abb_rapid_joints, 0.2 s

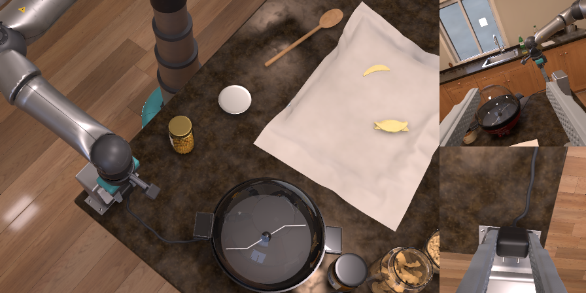R joints -24 97 7 93 -84 79 3, 294 -481 129, -11 -1 -99, 1 -100 0, 35. L joints 43 47 -12 100 132 -76 118, 397 108 423, 3 -100 -7, -97 -1 -23, 80. Torso joints 382. Camera 674 -614 1101, -26 32 -91, 78 62 -1
T_ROB_R: MoveAbsJ [-23.5,96.7,6.6,92.8,-84.3,79.0,3.2], vmax, fine, tool0;
T_ROB_R: g_MoveTo 35.0;
T_ROB_L: MoveAbsJ [43.3,47.1,-12.5,99.9,132.2,-75.8,118.5], vmax, fine, tool0;
T_ROB_L: g_MoveTo 80.0;
Set_torso [381.5];

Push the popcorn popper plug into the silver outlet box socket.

T_ROB_R: MoveAbsJ [-31.9,99.3,8.0,91.9,-82.3,71.4,2.7], vmax, fine, tool0;
T_ROB_R: g_MoveTo 25.8;
T_ROB_L: MoveAbsJ [43.2,47.1,-12.5,100.0,132.2,-75.8,118.5], vmax, fine, tool0;
